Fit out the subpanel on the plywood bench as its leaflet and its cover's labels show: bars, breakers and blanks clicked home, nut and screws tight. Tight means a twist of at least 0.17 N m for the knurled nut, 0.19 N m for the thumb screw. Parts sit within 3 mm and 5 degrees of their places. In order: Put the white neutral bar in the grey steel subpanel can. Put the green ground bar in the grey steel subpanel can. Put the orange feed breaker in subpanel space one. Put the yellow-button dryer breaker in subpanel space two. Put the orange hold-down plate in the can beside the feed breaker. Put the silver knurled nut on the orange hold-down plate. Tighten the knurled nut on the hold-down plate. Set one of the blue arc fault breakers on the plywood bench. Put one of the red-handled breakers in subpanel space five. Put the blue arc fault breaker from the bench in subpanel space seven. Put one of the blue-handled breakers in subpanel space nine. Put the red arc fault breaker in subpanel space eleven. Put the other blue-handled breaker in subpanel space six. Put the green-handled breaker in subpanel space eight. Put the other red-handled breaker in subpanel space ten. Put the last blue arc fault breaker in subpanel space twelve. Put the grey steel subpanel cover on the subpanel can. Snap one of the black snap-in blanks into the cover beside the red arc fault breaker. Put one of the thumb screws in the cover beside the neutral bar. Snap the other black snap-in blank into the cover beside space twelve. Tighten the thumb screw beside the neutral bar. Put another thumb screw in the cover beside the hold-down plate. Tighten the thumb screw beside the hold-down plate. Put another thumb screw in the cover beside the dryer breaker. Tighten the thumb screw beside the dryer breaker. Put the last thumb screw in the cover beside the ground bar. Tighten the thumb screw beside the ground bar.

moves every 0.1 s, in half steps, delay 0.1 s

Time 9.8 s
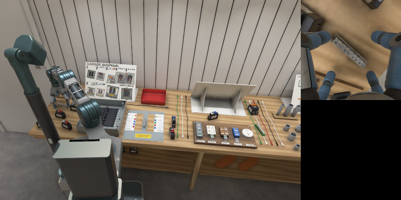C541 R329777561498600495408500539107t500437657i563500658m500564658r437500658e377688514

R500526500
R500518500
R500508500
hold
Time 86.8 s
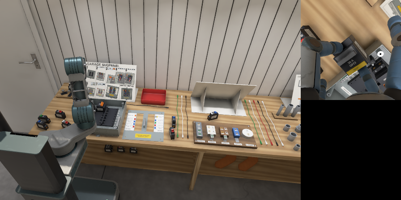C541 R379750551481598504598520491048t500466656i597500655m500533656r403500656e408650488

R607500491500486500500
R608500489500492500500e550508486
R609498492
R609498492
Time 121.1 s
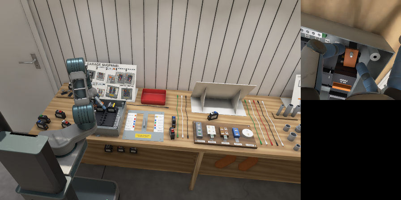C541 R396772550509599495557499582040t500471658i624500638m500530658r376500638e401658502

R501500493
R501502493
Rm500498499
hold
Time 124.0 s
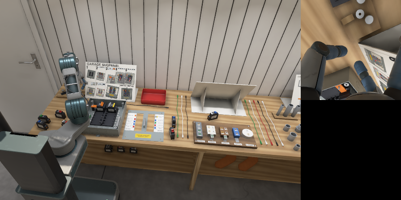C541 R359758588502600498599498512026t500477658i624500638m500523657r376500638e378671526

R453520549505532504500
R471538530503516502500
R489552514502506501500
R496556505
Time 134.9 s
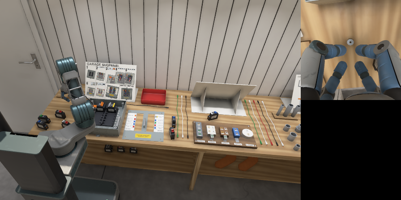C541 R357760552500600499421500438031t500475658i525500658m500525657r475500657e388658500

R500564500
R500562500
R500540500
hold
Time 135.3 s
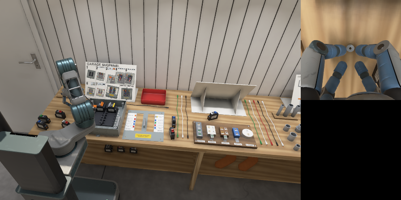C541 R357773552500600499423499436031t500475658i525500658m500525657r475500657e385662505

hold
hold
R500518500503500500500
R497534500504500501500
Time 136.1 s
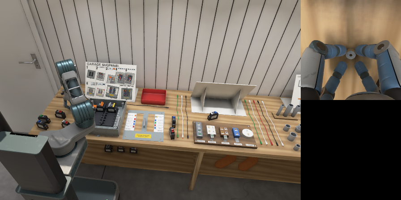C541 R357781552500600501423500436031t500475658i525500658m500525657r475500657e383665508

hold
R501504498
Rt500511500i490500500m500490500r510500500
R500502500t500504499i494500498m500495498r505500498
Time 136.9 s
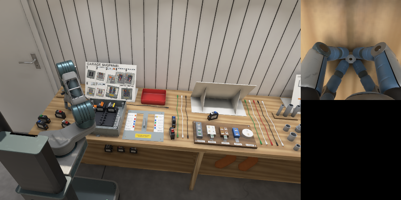C541 R357783552500600501423501436017t500482656i518500656m500518656r482500656e383667508

hold
Rr514500494
R500498500
R500494500
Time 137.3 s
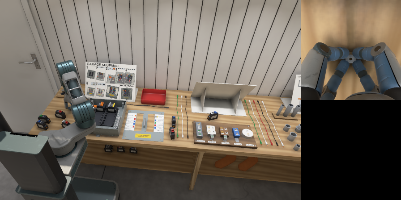C541 R357783552500600501423500436017t500482656i518500656m500518656r482500657e383667508

R500488500
R500482500
R500468500
R500446500
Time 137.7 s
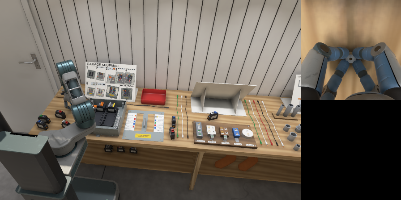C541 R357780552500600501423500436017t500482656i518500656m500518656r482500657e384665506

R500448500
R500472500
hold
hold
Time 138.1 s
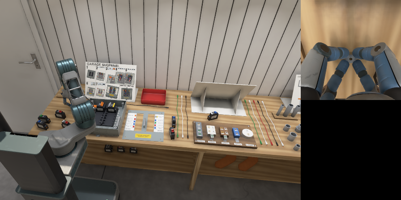C541 R357772552500600501423501436017t500482656i518500656m500518656r482500657e386661504

hold
R506460499
R517426501
R551436497
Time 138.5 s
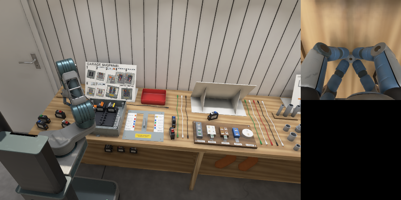C541 R357766552500600501423501436017t500482656i518500656m500518656r482500657e389658500

R582470496498500499500
R603492495
R609498495i488499495m499487494r514499493
R609500495497500500500
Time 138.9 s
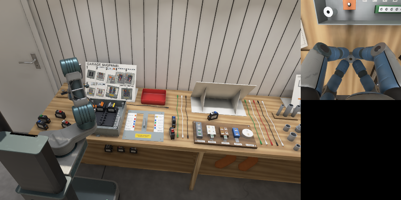C541 R375760551500600501423500436017t500482656i518500656m500518656r482500657e400655495

R601504496
R568524498
R534542499
R511534499
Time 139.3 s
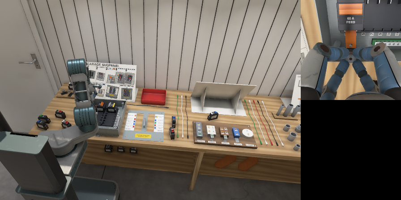C541 R393764550500600499423499436017t500482656i518500657m500518657r482500657e406656495

hold
Ri488499494m499487493r515499492
Ri488499494m499487493r515499492
R499500502i488499494m499487493r515499492
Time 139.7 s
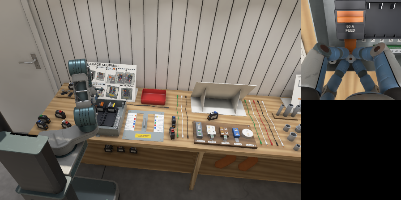C541 R394767550500600499423500436017t500482656i518500657m500518656r482500657e406656496

Ri488499494m499487493r514499492
R500502500i488499494m499487493r514499492
R499506502i488499494m499487494r514499493
R499510502502500501500i488499494m499487494r514499493
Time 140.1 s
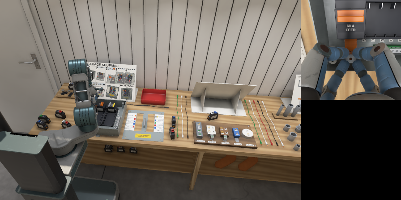C541 R394767550500600499423500436016t500482656i518500657m500518656r482500656e406657496

R499510502i488499494m499487494r514499493
R501510498i488499494m499487494r514499493
R500510500i488499494m499487494r514499493
R500512500i488499494m499487493r514499493
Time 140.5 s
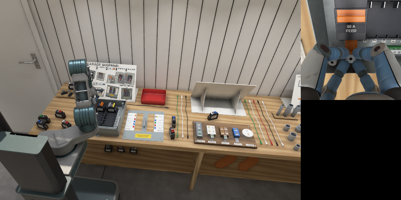C541 R394769550499600500423500436017t500482656i518500657m500518657r482500656e406657497

R500510500i488499494m498487493r514499493
R500500500i488499494m498487493r514499493
R500498500i488499494m498487494r514499493
Ri488499494m498487494r514499493
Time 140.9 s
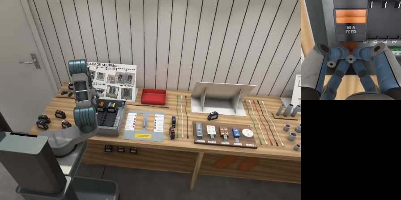C541 R394770550499600500423500436016t500482656i518500657m500518656r482500656e406657497

Ri488498494m498487494r514499493
Ri488498494m498487493r514498493
Ri488498494m498487493r514498493
Rt500506497i490499495m499489494r512499494
Rt500502499i496499498m499496498r504500498
R499498502t500499500i501500500m500501500r499500500
Rt500497500i503500500m500503500r497500500
hold
R500500500
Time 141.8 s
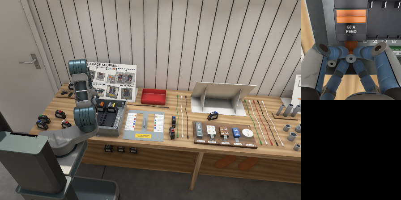C541 R394770551499600500423500436022t500479657i521500657m500521657r479500656e406657497

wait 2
R500496500t500499500i501500500m500501500r499500500
R500486500i502500501m500502501r498500501
R500478500t500498501
R501484498
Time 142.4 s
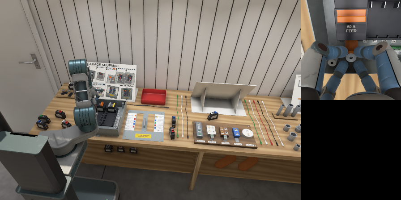C541 R394768551499600500423500436025t500478657i522500657m500522657r478500657e406656496

R500494500i501500500
Rm500501500r499500500
Rt500505500i495500500m500496500r504500500
Rm500495500r505500500
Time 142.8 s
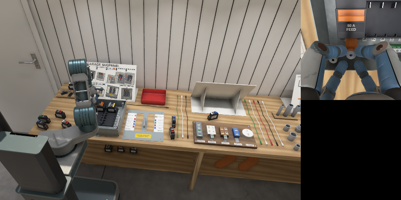C541 R394766551499600500423500436027t500477658i523500657m500523657r477500657e406656496

Rt500505500i495500500
Rt500502499i496500499m500497499r503500499
Rt500511495i484500492m500485492r515500492
Rt500503499i495500498m500495498r505500498
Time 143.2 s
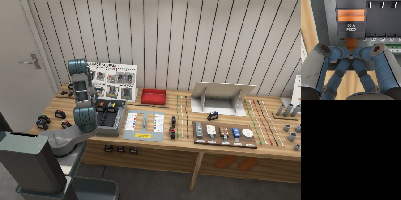C541 R394766551499600500423500436016t500483657i517500657m500518657r482500657e406656496

Rt500508496i487500493m500487493r513500493
Rt500509495i486500491m500486492r514500492
Rt500497501i504500502m500504502r495500502
Rt500497502i503500502m500503502r496500502
Rr497500502
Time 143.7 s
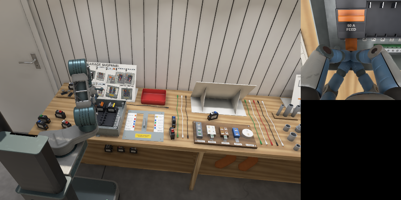C541 R394766551499600500423500436007t500487655i512500655m500513655r488500654e406656496

R500502500t500501500i497500499m500498499r502500500
R500504500t500508496i488500494m500489494r511500494
R500510500500500497500t500498501i504500502m500503502r497500502
R500516500500504497500m500504503
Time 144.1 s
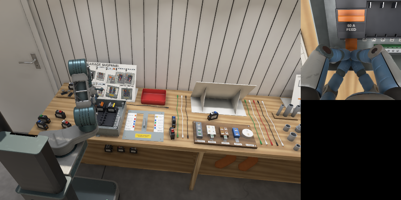C541 R394767551500600500423500436004t500488655i510500655m500512654r489500654e406656496

R500512500500540500500
R500510500500582500500i506500503
R500510500500604500500i508500505
R497510500500610500500i509500505
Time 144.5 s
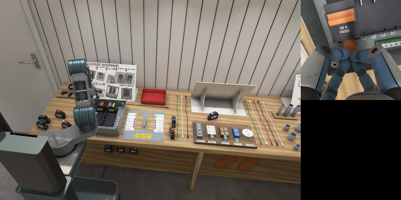C541 R394768551501600500404501470012t500484657i511500654m500516657r484500657e405656497

R497510500500612500500i510500505
R497510500500612500500i511500506
R499510502500610500500i512500506
R499510502500610500500i513500507e499502504
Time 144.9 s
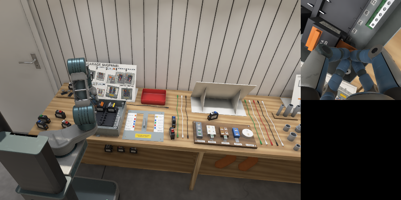C541 R394768551501600500413501550013t500484657i511500654m500516657r484500657e404655498

R497510500500612500500i514500507e500504503
R497510500500612500500i515500507
R499512502500610500500i516500508
R499512502500610500500i518500508
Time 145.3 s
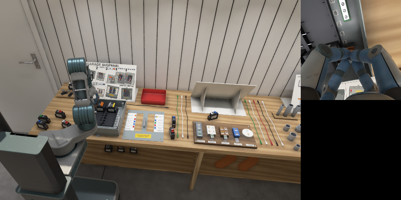C541 R394768550500600499477501597013t500484657i511500655m500516657r484500657e404655498

R499510502500610500500i519500508
R499512502500610500500i520500508
R499512502500612500500i521500509
R499512502498612499500i523500509
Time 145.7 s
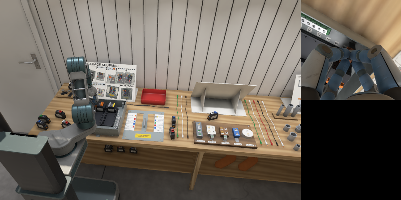C541 R394768550499600500554500584013t500484657i511500655m500516657r484500657e404654499

R498512503498610499500i524500509
R498512503498610499500i525500509
R500512503500612500500i526500509e497502508
R500512503500612500500i527500510e498504506
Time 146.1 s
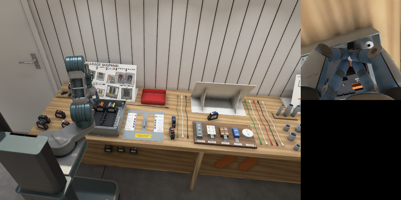C541 R393768550500600500598500518013t500484657i511500655m500516657r484500657e402653499

R500512503500610500500i528500510
R502512504498610499500i529500510
R502512504498612499500i530500510
R503512502498608499500i531500510
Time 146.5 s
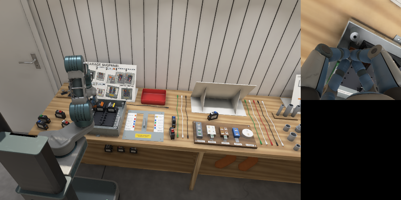C541 R393768550500600501581501441013t500484657i512500656m500516657r484500657e400652500

R504514501499572502500
R504514501i532500509
R507514501498506499500i532500509
Ri494500497
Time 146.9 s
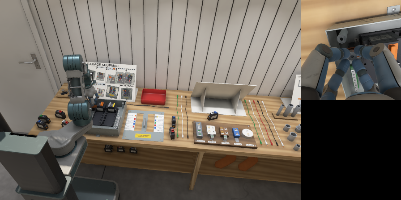C541 R393769550499600500550500414013t500484657i535500664m500516657r484500657e400652500

R502504501i485500495
Rt500497500i484500493m500503500r497500500
R502496501
R502488501500496500500t500499500i493500497m500500499r500500499
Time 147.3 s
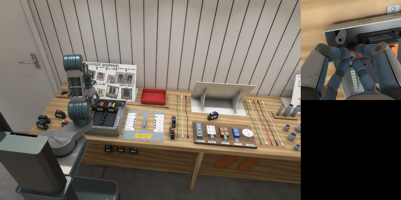C541 R393769550500600500550500413016t500482657i522500659m500517657r482500657e400652500

R502488501500458500500t500506498i488500495m500490496r509500496
R500496500500414500500t500507498i488500496m500489496r511500496
R500500500500392500500t500501501i500500501m500500501r500500501
R500500500499388502500t500504498i493500497m500493497r506500497
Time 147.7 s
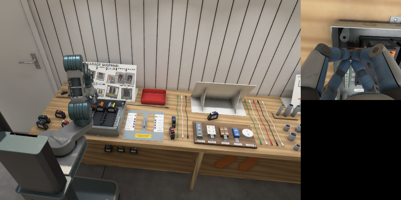C541 R394767551500600500581500441006t500487656i512500655m500512655r488500655e401652499

R500500500499388502500t500498501i504500502m500504502r496500502e514506496
R500500500502388501500t500498501
R500500500502388501500
R500500500500388500500
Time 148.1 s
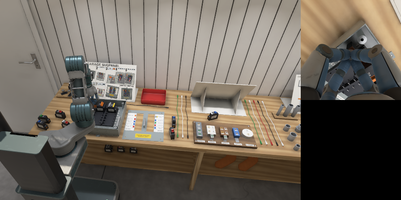C541 R394767551500600500598500520011t500485657i515500657m500515657r485500656e403653498

R500502500500388500500r499500501
R500500500500388500500
R500500500500388500500
R500500500500388500500
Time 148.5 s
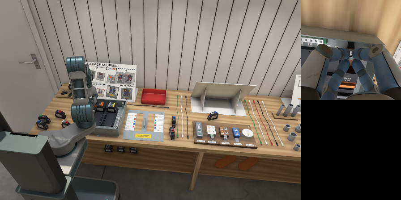C541 R394767551500600500551500586012t500484657i516500657m500516657r484500658e403654498

R500500500500388500500
R500500500500388500500
R500500500500388500500e508506493
R500500500500388500500
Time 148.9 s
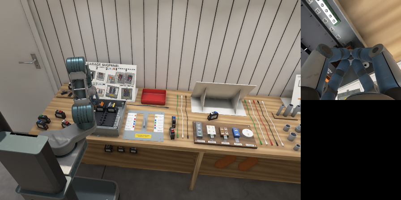C541 R394767551500600500471500596012t500484657i516500657m500516657r484500658e404655497

R500500500500388500500
R499500502500388500500
R500500500500388500500
R501500498500388500500
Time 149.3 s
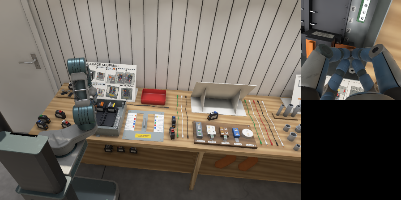C541 R394767551500600500410500543012t500484657i516500657m500516657r484500658e405655497

R500500500500388500500
R500500500500388500500
R500500500500388500500
R500502500502392501500
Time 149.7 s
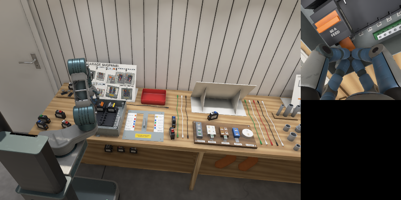C541 R394767551500600500408500462012t500484657i516500657m500516657r484500658e405656497

R500508500502428501500
R500514500500478500500
R500512500500538500500e502506501
R500506500501586498500e499506502
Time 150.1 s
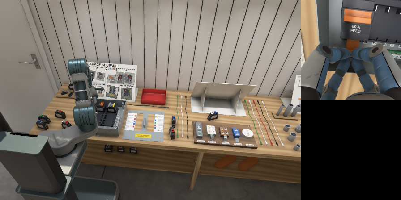C541 R394768551500600500428500430012t500484657i516500657m500516657r484500658e406657497

R500506500500608500500i501500501
R500506500500614500500
R500506500500616500500
R499506502500616500500
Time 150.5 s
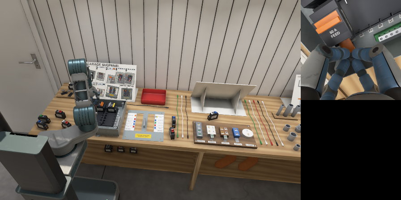C541 R394769551500600500400500500013t500484657i516500658m500516657r484500658e405656497

R499506502500614500500t500499500
R500506500499614502500
R500504500499616502500m500500501
R500504500500616500500e499502504
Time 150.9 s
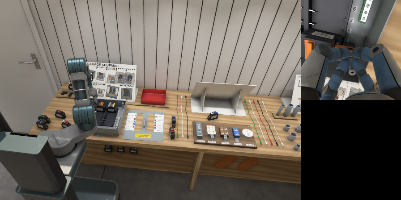C541 R394769551500600500433500574014t500483657i517500658m500516657r484500658e404655498

R500504500498614499500
R500504500500614500500t500501500i499500499r501500499
R499506502500614500500i498500499
R500504500500616500500t500502500
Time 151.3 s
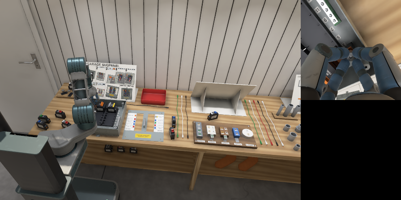C541 R394769551500600500510500599015t500483658i517500658m500517658r483500658e404655499

R500504500500616500500m500499499
R499504502500614500500
R499504502500614500500t500502500
R499504502500614500500i498500499e499500502
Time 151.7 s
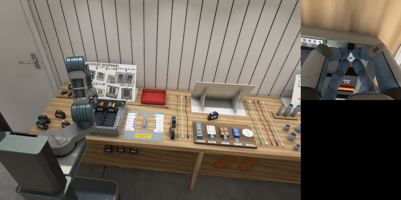C541 R394769550500600500580500559015t500483658i517500658m500517658r483500657e402654500

R499504502500616500500
R500504500500616500500t500502499i498500499m500498499
R499504502500614500500r502500500
R500504500500614500500
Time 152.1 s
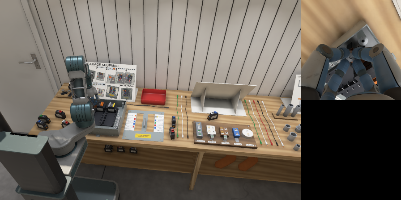C541 R394769550500600500598500480015t500484658i517500658m500518658r483500657e402653500

R500504500501614498500i497500499m500497498
R499504502501610498500r503500499
R499504502500574500500
R500504500500530500500m500496499
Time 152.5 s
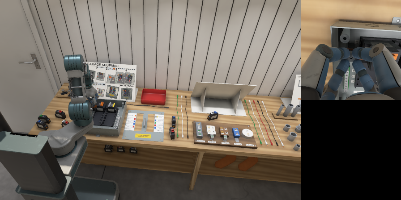C541 R394769550500600500555500417014t500484658i517500658m500518658r483500658e400652501

hold
Rt500501499
Rt500499499i499500499m500498498r500500499
R499496502t500498499
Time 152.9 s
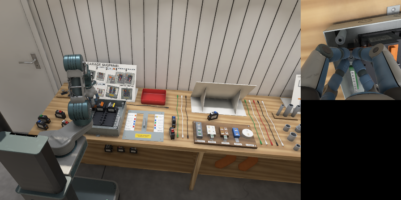C541 R394769550500600500551500414015t500483657i517500658m500517658r483500658e400652501

R499488502500496500500t500501499i497500499m500496498r502500499
R499488502500460500500t500500499m500497499
R501496498500416500500t500505498i492500496m500493497r508500496
R503500500500394500500t500505498i492500496m500493497r508500496e514508496
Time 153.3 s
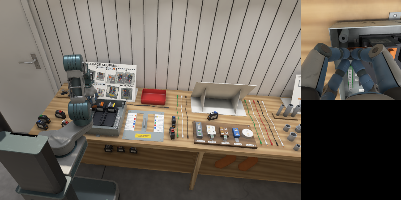C541 R393767551500600500574500433010t500484656i513500656m500513656r486500656e400652499

R502500501500388500500t500499500i499500499m500500501r501500499
R500500500500388500500t500503498i492500496m500492496r508500496
R498500499500388500500t500509495i483500490m500484490r517500490
R500500500500388500500t500511494i481500489m500481488r519500489
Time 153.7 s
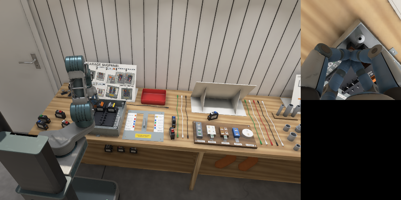C541 R393767551500600500600500510004t500487654i509500654m500511655r490500654e402653499

R500500500500388500500t500505498i490500495m500489494r510500495
R500500500500388500500t500498501i499500500m500499499r501500500
R500500500500388500500t500495504i508500504m500506503r492500504
R502500501500388500500t500496502i503500501m500502501r497500501
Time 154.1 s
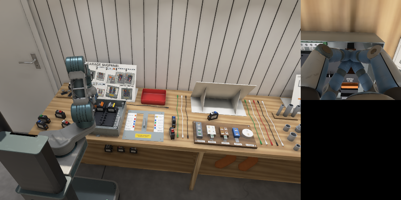C541 R394767551500600500560500580008t500486656i511500655m500513656r489500655e403653498

R500500500500388500500t500500499i499500499m500497499r501500499
R500500500500388500500t500500501i503500501m500503501r497500501e508508496
R500500500500388500500
R501500498500388500500m500503502
